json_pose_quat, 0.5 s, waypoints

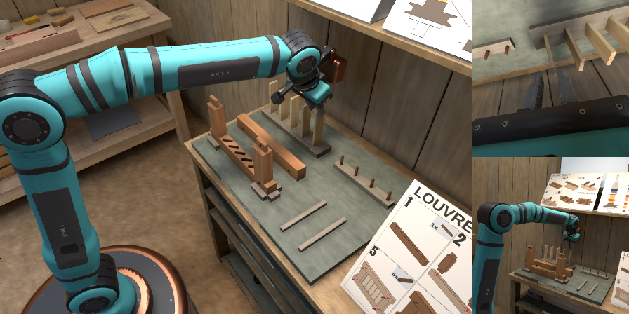R 801 -100 197, 41 7 -91, -5 100 6, 24. Base. Camera 246 -649 771, 33 64 -70, 84 -54 -9
{"arm": {"position": [0.801, -0.100, 0.197], "rotation": [0.210, -0.018, 0.977, 0.034], "gripper": 0.024}, "base": [0.000, 0.000, 0.000]}

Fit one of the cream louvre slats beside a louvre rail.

{"arm": {"position": [0.827, -0.093, 0.193], "rotation": [0.172, 0.003, 0.985, 0.002]}}
